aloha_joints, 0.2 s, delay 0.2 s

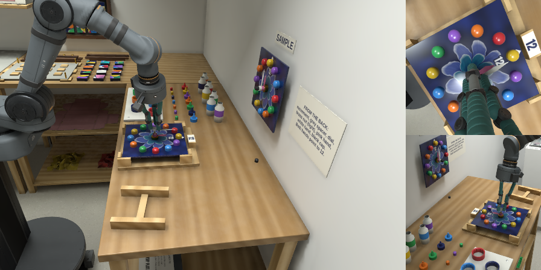R joints 26 -25 18 105 1 64 -135, 558 -1 86, 7 26 -96, 96 26 13, 18. Torso joints 643. Camera 551 -884 591, 18 83 -52, 98 -17 6
[0.451, -0.428, 0.323, 1.831, 0.019, 1.115, -2.359, 0.14, 0.643]

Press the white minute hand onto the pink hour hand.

[0.451, -0.429, 0.346, 1.848, 0.041, 1.072, -2.359, 0.07, 0.642]
